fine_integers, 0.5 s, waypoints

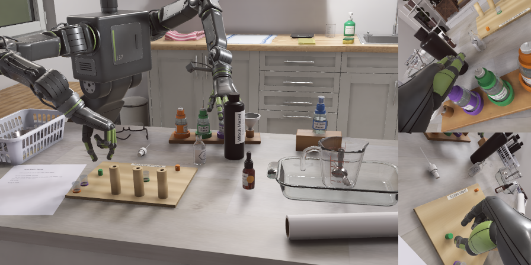R 469 -515 62, 11 -10 -99, 66 75 0, 12, tips 15 28 125, 15 65 126, 6 44 74, -10 41 66, -22 39 60. L 579 -101 64, 10 -11 -99, -62 77 -15, 29, tips 56 -104 74, 27 -143 97, 5 -153 102, -17 -145 97, -40 -122 85. Base. Camera 1344 -1300 512, -55 77 -32, 82 57 -3
46855,-51472,6165,10627,28087,-848,1178,1533,2780,12480,1527,6526,12559,640,4392,7382,-964,4054,6574,-2156,3890,5965,57879,-10080,6354,-10274,28999,-2086,2933,5551,-10382,7409,2654,-14314,9678,461,-15315,10184,-1747,-14459,9707,-4014,-12238,8519,0,0,0

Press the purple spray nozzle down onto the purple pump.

46505,-52543,5756,10615,28096,-902,1204,1464,2794,12485,1485,6492,12569,635,4383,7331,-964,4055,6528,-2139,3892,5977,57868,-10066,6349,-10273,29001,-2078,2955,5624,-10343,7402,2649,-14317,9674,429,-15315,10233,-1734,-14416,9762,-4012,-12240,8515,8,2,-2
